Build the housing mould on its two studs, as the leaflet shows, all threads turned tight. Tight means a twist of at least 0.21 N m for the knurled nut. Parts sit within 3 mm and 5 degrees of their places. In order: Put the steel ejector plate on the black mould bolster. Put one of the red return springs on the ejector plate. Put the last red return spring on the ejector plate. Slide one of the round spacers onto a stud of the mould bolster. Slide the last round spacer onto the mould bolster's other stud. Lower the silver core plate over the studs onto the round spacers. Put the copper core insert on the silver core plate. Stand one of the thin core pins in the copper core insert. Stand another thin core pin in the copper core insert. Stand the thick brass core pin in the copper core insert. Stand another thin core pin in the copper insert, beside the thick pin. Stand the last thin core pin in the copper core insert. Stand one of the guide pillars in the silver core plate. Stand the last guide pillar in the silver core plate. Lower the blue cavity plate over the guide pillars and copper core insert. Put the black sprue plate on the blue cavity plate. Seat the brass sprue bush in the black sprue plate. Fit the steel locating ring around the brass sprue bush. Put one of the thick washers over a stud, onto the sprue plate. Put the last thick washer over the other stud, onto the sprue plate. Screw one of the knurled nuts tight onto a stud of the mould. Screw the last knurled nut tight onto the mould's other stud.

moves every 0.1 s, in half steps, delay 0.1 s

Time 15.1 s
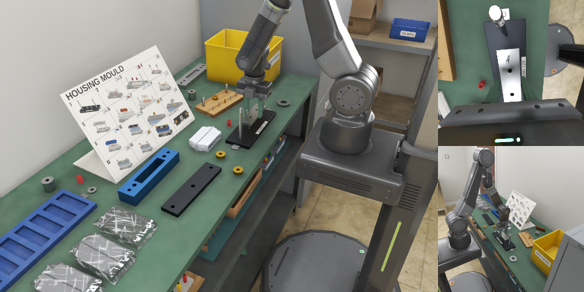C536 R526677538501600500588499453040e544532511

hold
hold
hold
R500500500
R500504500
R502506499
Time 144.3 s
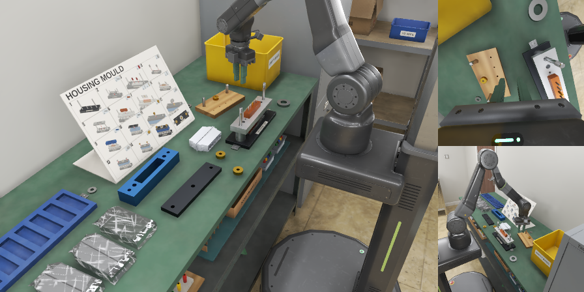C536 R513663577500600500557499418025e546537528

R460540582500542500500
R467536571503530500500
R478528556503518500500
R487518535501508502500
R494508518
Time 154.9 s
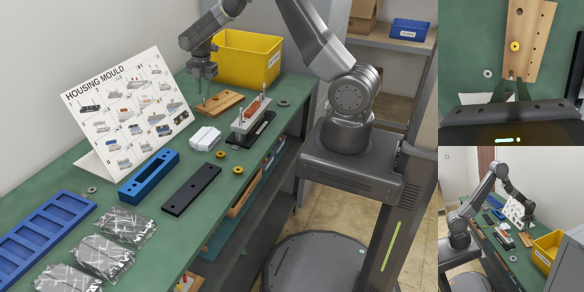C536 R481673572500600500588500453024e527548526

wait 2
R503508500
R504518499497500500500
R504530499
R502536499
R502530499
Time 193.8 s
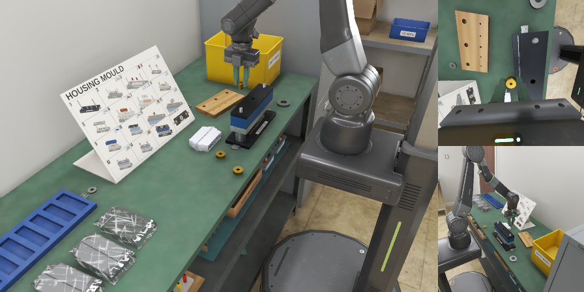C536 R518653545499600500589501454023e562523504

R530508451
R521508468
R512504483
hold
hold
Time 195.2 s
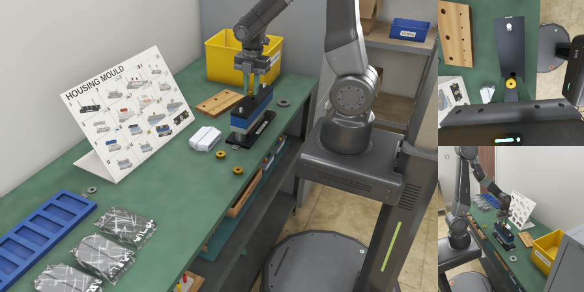C536 R524655538500600500588500453023e566522500

R510504503
hold
R502500499
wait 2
R500504500
R500508500
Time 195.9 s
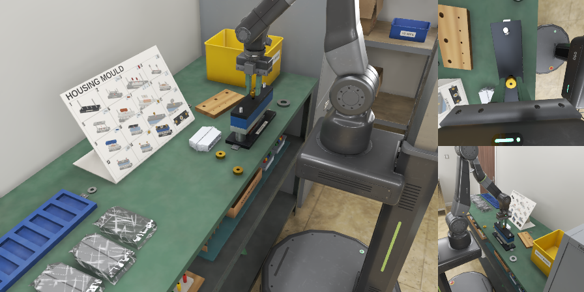C536 R525655538500600500588500453023e565522501

R502510499
R502510499
R503508500
R503510500
hold
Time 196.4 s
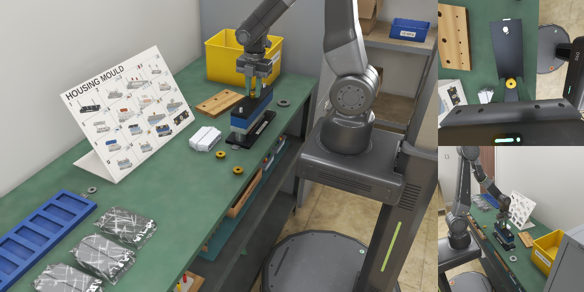C536 R525657538500600500588500453023e563523502

hold
R502504499499500498510
R502498499
R502486499
R502476499
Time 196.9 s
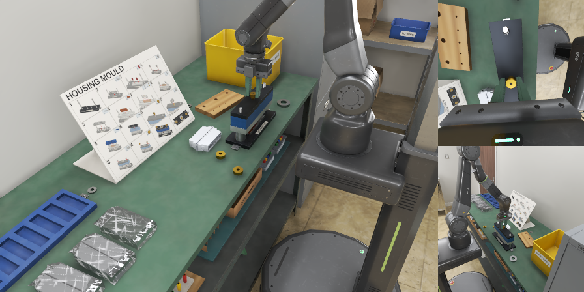C536 R526657538500600500588499453033e564522501

R502480499
R500490500
hold
hold
R502500499500500500468
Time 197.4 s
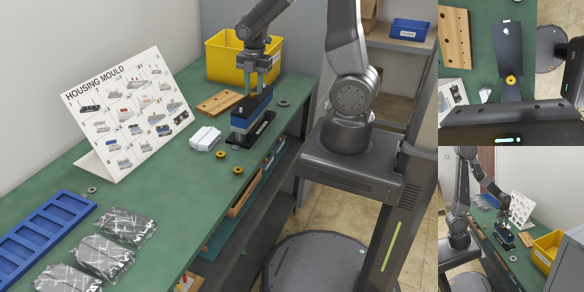C536 R526654538500600500588499453033e566522500

hold
hold
hold
hold
hold
hold
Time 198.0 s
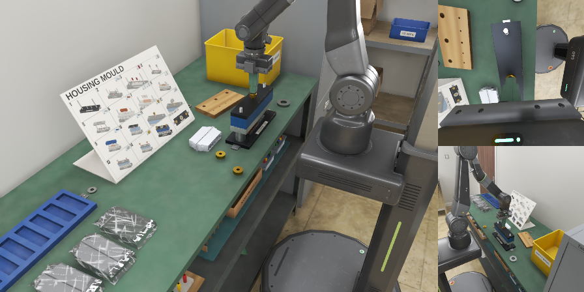C536 R526654538500600500588499453000e566522500

R500506500
R502512499
R502518499
R502524499
R502530499500500500500
R502530499
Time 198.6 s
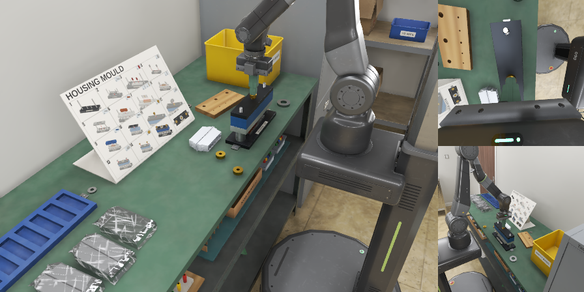C536 R526656538500600500588500453000e564522502

R502526499
hold
hold
R502512499
R503502500499500498540
R510486513500500500540
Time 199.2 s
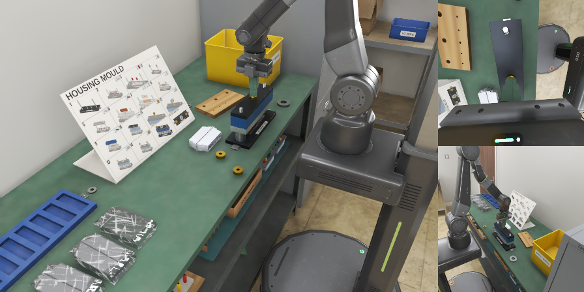C536 R526657538500600500588500453000e564523502

R522472528500500500540
R538470549500500500540
R550478567500500500540
R559490578500500500540
R560504580
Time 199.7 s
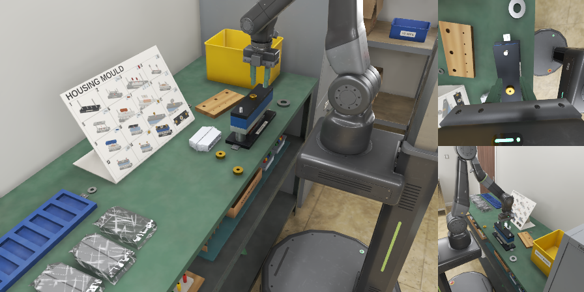C536 R535651551500600499588500453055e570521505

R559524578502500499500
R557542572
R553558565
R550570555
R546578545
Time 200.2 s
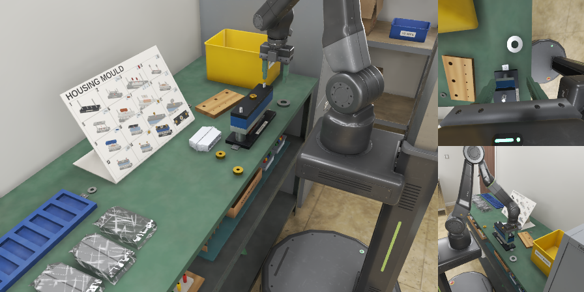C536 R550662570500600499588500453066e566527524

R542582541
R536574533
R528562526
R518544514
R508526504
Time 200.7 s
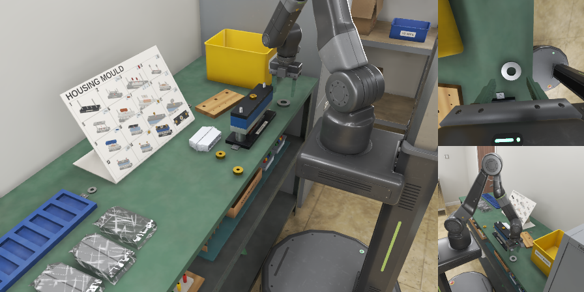C536 R560681580500600500588500453066e561539544

R502512499
hold
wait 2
R502498499
R502500499
R500506497
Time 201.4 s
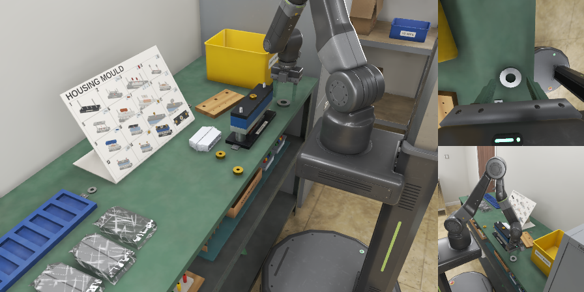C536 R560684581500600500588500453066e561540545

R499512496
R499520498
R499524498
R500520497
R500514497
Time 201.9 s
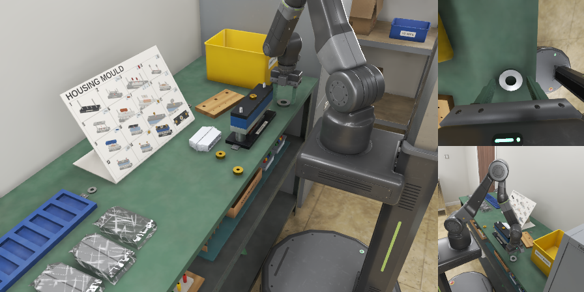C536 R560689581500600500588500453066e558544549

hold
hold
R502500499500500500460
R502500499500500500460
R500498497500500500460
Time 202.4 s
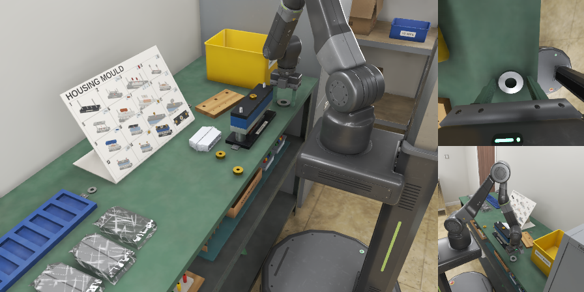C536 R560690581500600500588500453066e558544550

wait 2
R500500497500500500460
R500500497500500500490
R500500497500500500490
R500496497500500500490
R500488497
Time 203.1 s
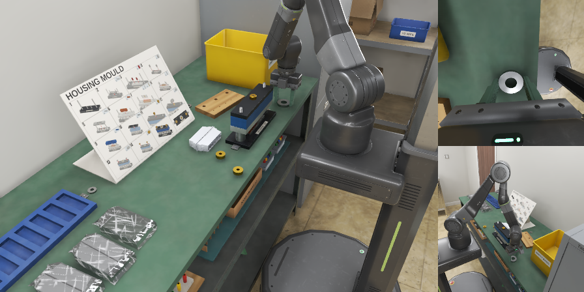C536 R560690581500600500588500453051e558544550

R500474497
R495452491
R491430482
R485414474
R477406467
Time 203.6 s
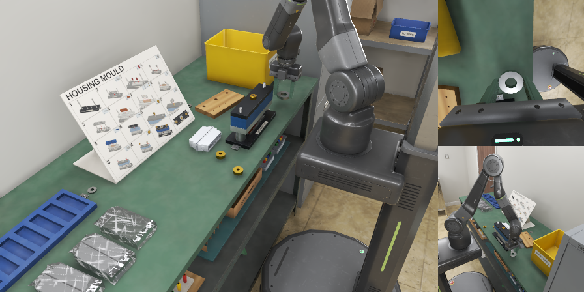C536 R558675577500600500588500453051e563534537

R470406458
R462410451
R451424444
R442438439
R434460432
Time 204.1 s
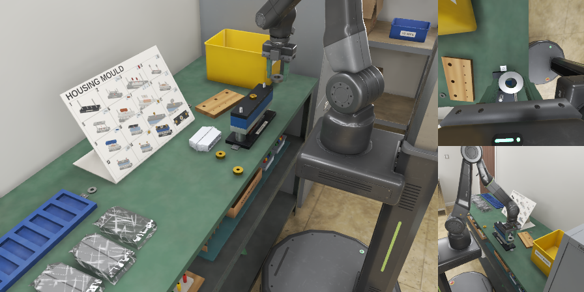C536 R546653564501600500588500453051e571523511

R432482426
R437502430
R447514442
R464516460
R479512476
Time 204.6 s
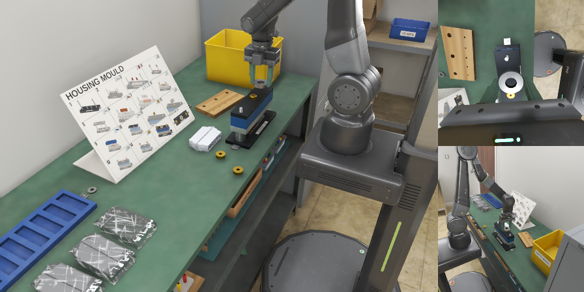C536 R531653547501600500588499453051e568522504

R491506489
hold
hold
hold
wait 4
R495500491
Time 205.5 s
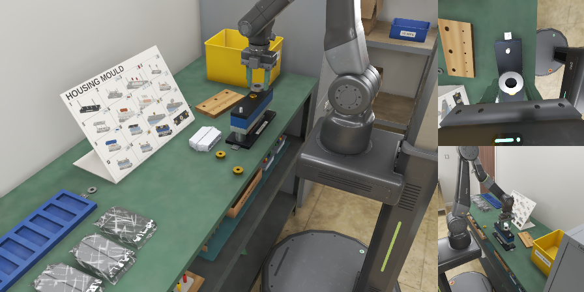C536 R530654546500600500588500453051e567522504

R491500482
R485500468
R480502462
R485504471
R493504485
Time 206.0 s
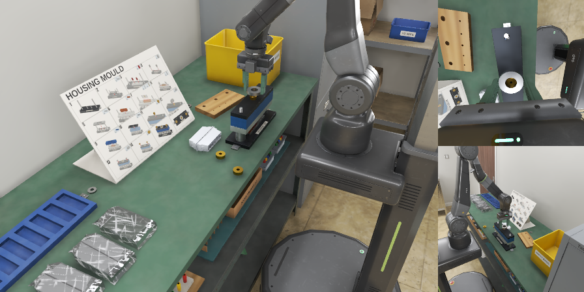C536 R526655539501600500588500453051e566522501

R498502494
hold
hold
R501500502
R501504502
R500506500
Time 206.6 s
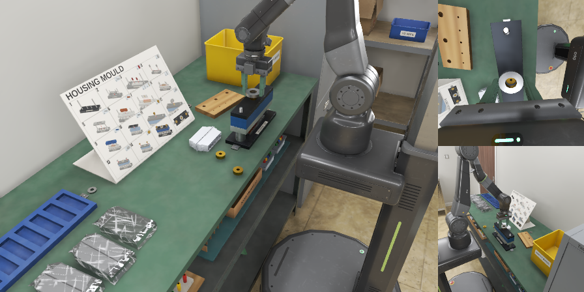C536 R525656538500600500588500453051e565522501

R502508499
R502508499501500502500
R500508500
R502508499
R502510499
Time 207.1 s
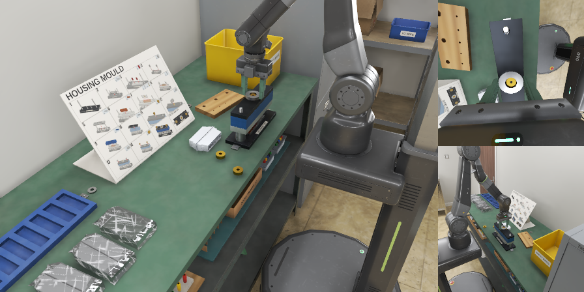C536 R525658538500600500588500453051e562523502

R502510499
hold
R502498499
hold
hold
